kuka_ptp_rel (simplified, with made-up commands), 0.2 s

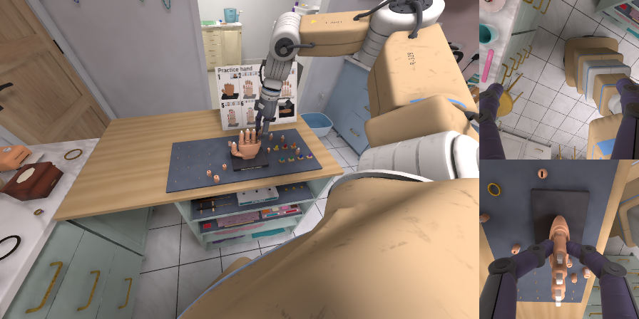R joints 128 57 -129 98 -73 21 -22, 395 -416 150, 6 12 -99, -87 50 0, 9, tips 0 -12 146, 0 13 146. L joints 159 36 -124 113 -84 52 -117, 305 298 336, 0 0 -100, 0 -100 0, 126, tips 0 75 146, 0 -74 147. Torso joints 518. Base. Head -40 48. Camera 80 -52 536, 51 -43 -74, -65 -76 0

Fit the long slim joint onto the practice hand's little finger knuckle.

R: PTP_REL {A1 -0.72, A2 0.17, A3 -0.07, A4 -0.10, A5 0.57, A6 -0.48, A7 -0.14}
R: GRIP(0.0)
